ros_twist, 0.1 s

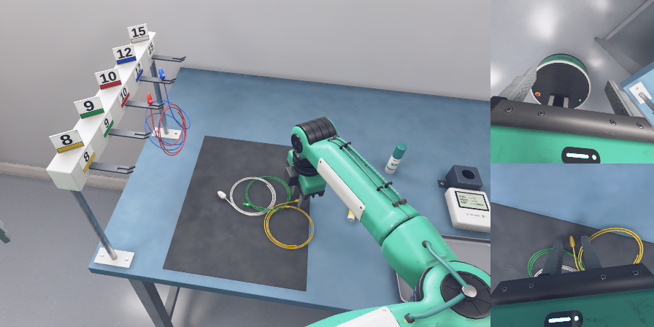R 368 -687 21, 1 0 -100, -98 21 -1, 29. L 500 -24 120, 0 0 -100, 0 -100 0, 110. Camera 0 -321 733, 56 -32 -76, -47 -88 2

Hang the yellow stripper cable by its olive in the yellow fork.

right_twist: {linear: {x: -0.003, y: 0.003, z: -0.021}, angular: {x: 0.00, y: 0.00, z: 0.00}}
right_gripper: {position: 0.029}
left_twist: {linear: {x: 0.000, y: 0.000, z: 0.000}, angular: {x: 0.00, y: 0.00, z: 0.00}}
left_gripper: {position: 0.110}
